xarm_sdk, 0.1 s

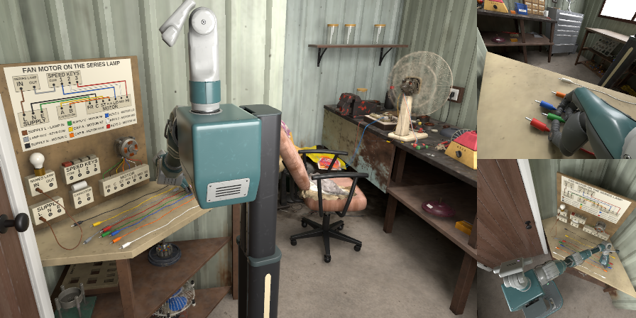R -53 -690 796, -36 -25 -90, -56 83 -1, 0, tips 18 35 106, 19 56 107, 7 44 67, -10 40 59, -21 39 54. Base. Camera 248 788 1520, -31 -88 -35, -94 34 0
arm.set_servo_cartesian([-53.2, -690.2, 796.1, -179.6, -26.3, -146.1])
arm.set_gripper_position(1)
arm.move_thumb(18.0, 34.8, 105.8)
arm.move_index(18.6, 56.0, 107.5)
arm.move_middle(6.6, 43.8, 66.8)
arm.move_ring(-9.7, 39.7, 59.5)
arm.move_little(-20.9, 39.2, 53.8)
base.move(0.0, 0.0, 0.0)

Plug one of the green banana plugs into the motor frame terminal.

arm.set_servo_cartesian([-52.8, -689.6, 795.0, -179.6, -26.2, -146.0])
arm.set_gripper_position(0)
arm.move_thumb(18.8, 43.2, 101.8)
arm.move_index(19.9, 47.3, 103.3)
arm.move_middle(6.6, 43.8, 64.5)
arm.move_ring(-9.7, 40.8, 57.3)
arm.move_little(-20.6, 39.2, 52.4)
